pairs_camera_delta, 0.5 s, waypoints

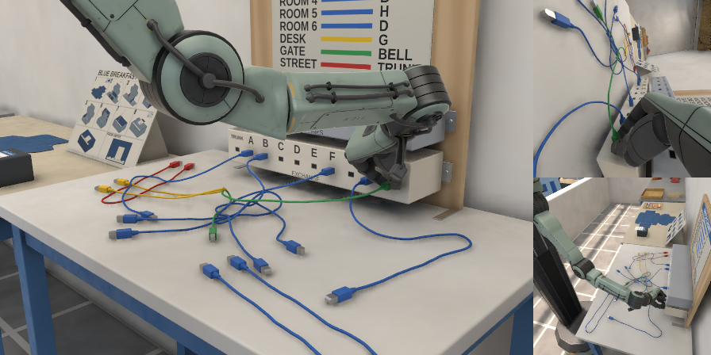R 221 4 1021, 46 55 70, -75 -18 63, 1, tips 22 41 148, 22 68 150, 8 54 76, -13 51 67. Base. Camera 366, -2 -96 -27

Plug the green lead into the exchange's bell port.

position x=+0 y=+1 z=-1 rotation rx=+0.3 ry=-0.6 rz=-0.1 grip=+3 thumb thumb_x=+0 thumb_y=-2 thumb_z=-1 index index_x=+0 index_y=+2 index_z=+0 middle middle_x=+0 middle_y=+0 middle_z=+0 ring ring_x=+0 ring_y=+0 ring_z=+0
